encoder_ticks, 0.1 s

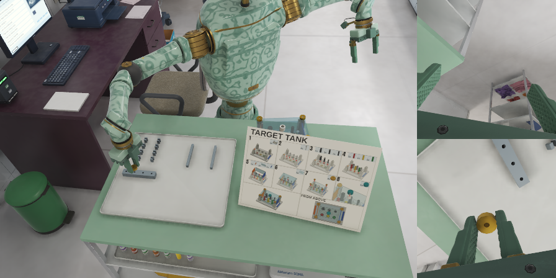R joints 119 85 -107 64 128 -114 -14, 389 -682 159, 2 0 -100, -51 86 -2, 24. L joints 135 85 -110 127 119 -102 74, 428 378 231, 38 0 -92, 0 100 0, 110. Torso joints 307. Base. Camera 1189 -738 1056, -62 28 -73, 49 87 -8
3405,3016,831,2778,3499,756,1884,24,3587,3013,795,3496,3403,890,2892,110,307,0,0,2048

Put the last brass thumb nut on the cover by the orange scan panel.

3415,3081,856,2965,3517,702,1976,0,3587,3013,796,3495,3404,890,2891,110,307,0,0,2048
